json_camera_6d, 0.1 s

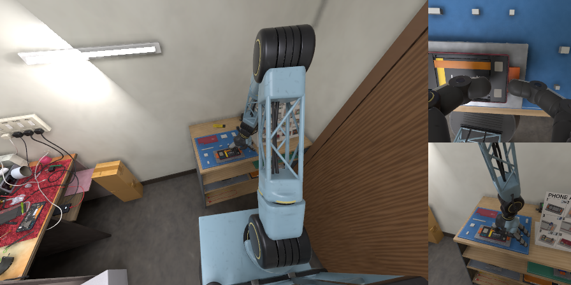R 171 52 1027, -10 54 83, 97 -15 21, 20, tips 0 -23 158, 30 124 157, 0 21 161, -30 120 161. Camera 852, 0 -66 -75
{"arm": {"position": [0.171, 0.052, 1.027], "rotation": [-0.241, -0.826, 0.509, 0.966, -0.150, 0.212], "gripper": 0.020, "thumb": [0.000, -0.023, 0.158], "index": [0.030, 0.124, 0.157], "middle": [0.000, 0.021, 0.161], "ring": [-0.030, 0.120, 0.161]}}

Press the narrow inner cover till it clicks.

{"arm": {"position": [0.171, 0.052, 1.027], "rotation": [-0.241, -0.826, 0.510, 0.965, -0.150, 0.213], "gripper": 0.021, "thumb": [0.000, -0.023, 0.158], "index": [0.030, 0.124, 0.158], "middle": [0.000, 0.020, 0.161], "ring": [-0.030, 0.125, 0.156]}}
